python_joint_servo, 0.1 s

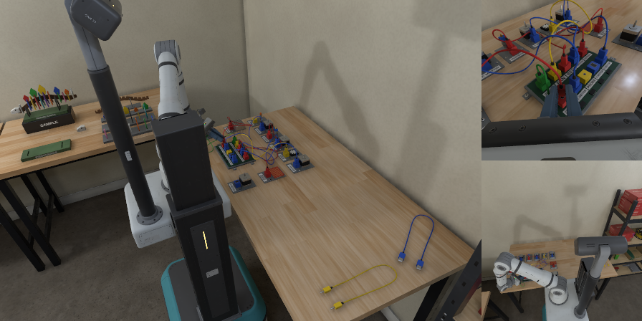R joints 16 50 114 126 -69 165, 370 -266 58, -62 -61 -49, -70 71 0, 12. Torso joints 497. Base. Camera -928 101 910, 76 -27 -60, -38 -92 -7
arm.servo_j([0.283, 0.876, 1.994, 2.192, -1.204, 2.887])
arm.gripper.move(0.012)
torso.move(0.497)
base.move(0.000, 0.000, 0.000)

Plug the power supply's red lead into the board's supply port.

arm.servo_j([0.283, 0.891, 1.988, 2.189, -1.197, 2.895])
arm.gripper.move(0.000)
